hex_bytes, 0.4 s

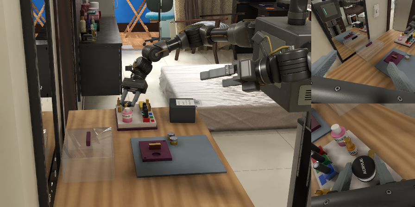R -120 671 1847, -30 61 -73, -92 0 38, 46. L 163 333 1102, -80 32 50, 59 38 71, 110. Base. Camera 1577, 0 34 94, 100 -1 0

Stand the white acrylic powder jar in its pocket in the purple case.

7677FD873800800800A19800800800800800800000800800800
